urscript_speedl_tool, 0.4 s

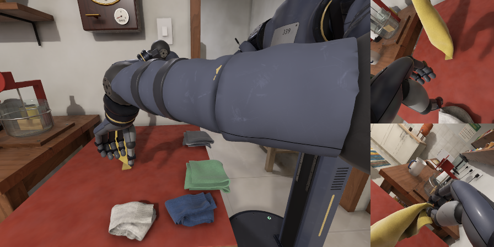R -259 96 638, -40 91 -10, -88 -41 -25, 0, tips 17 47 122, 22 60 126, 4 50 123, -12 50 122, -28 52 110. L -162 231 385, 1 100 0, 69 -1 -73, 43, tips 15 -18 124, 21 -76 125, 4 -76 125, -13 -77 122, -28 -79 109. Base. Camera 1161, -1 35 94, 100 3 0

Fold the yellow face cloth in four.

speedl(in_tool([0.004, 0.004, -0.012, 0.00, 0.01, -0.01]), a=5) # right
rq_move(255) # right
set_thumb([0.000, 0.000, 0.000]) # right
set_index([0.000, 0.000, 0.000]) # right
set_middle([0.000, 0.000, 0.000]) # right
set_ring([0.000, 0.000, 0.000]) # right
set_little([0.000, 0.000, 0.000]) # right
speedl(in_tool([-0.005, 0.010, -0.006, 0.02, 0.13, -0.05]), a=5) # left
rq_move(136) # left
set_thumb([0.000, 0.002, 0.000]) # left
set_index([0.000, -0.002, 0.000]) # left
set_middle([0.000, -0.003, 0.000]) # left
set_ring([0.000, -0.003, 0.000]) # left
set_little([0.000, 0.000, 0.000]) # left
set_base([0.000, 0.000, 0.000])
